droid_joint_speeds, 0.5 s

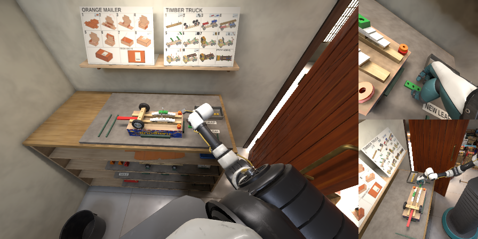R joints 10 28 94 12 -71 39, 492 -431 60, 5 11 -99, 83 -56 -3, 16, tips 15 25 125, 15 68 126, 6 44 74, -10 40 66, -21 39 59. Torso joints 445. Base. Head -33 46. Camera 59 -48 689, 59 -37 -72, -54 -84 0

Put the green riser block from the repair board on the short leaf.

[0.00, -0.06, -0.11, -0.05, 0.10, -0.01, 0.86, 0.000, 0.006, 0.000, 0.000, -0.007, 0.000, 0.000, 0.000, 0.000, 0.000, 0.000, 0.000, 0.000, 0.000, 0.000, 0.000, 0.000, 0.000, 0.000, 0.00, 0.00]
